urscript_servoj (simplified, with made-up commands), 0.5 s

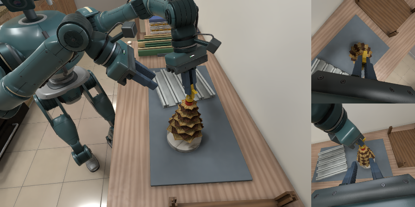R joints 95 0 -56 62 -107 77 4, 588 122 334, 41 58 -70, 82 -57 1, 34. L joints 117 24 -109 51 109 -82 16, 652 219 280, 32 -6 -94, -16 -99 0, 9. Torso joints 332. Base. Camera 876 -109 635, -52 44 -73, 67 74 -4
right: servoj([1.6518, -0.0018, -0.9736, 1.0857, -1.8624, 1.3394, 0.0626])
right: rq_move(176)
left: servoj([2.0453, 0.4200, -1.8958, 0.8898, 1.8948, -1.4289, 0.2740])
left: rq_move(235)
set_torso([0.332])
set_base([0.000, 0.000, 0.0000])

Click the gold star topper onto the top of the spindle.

right: servoj([1.6522, -0.0050, -0.9737, 1.0765, -1.8614, 1.3380, 0.0573])
left: servoj([2.0260, 0.4250, -1.8957, 0.8998, 1.8866, -1.4125, 0.2792])
left: rq_move(254)
